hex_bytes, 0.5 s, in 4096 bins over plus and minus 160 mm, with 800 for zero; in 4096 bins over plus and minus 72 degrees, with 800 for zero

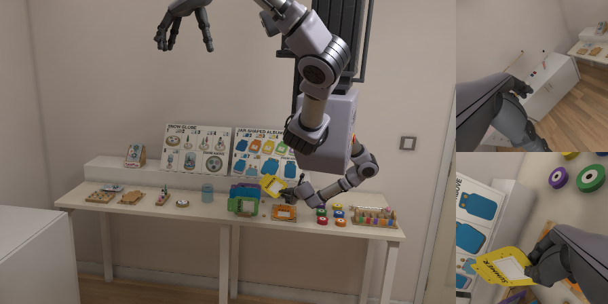R 306 801 1912, -75 16 64, 56 68 48, 0, tips 15 41 123, 21 51 125, 5 52 124, -12 42 56, -28 40 51. L -98 30 983, 0 100 0, 93 0 -37, 96, tips 15 12 123, 26 -105 124, 5 -106 125, -16 -106 122, -40 -102 103. Base. Camera 1783, 1 29 96, 100 -2 0

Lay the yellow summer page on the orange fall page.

6C27F773E7608F69E9FFF800800800800800800800800800800800800800800800800800800800800800000800800800800800800800800800800800800800800800800800800
